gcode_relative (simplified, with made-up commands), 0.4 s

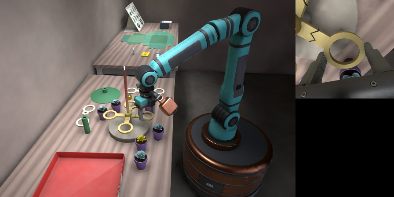R 608 109 93, 0 1 -100, -88 -48 0, 69. Base. Camera 779 913 747, -18 -81 -56, -97 22 -1

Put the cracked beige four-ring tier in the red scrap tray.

G91 G1 X-0.1 Y0.5 Z18.1 A0.0 B0.0 C0.0 S63.3
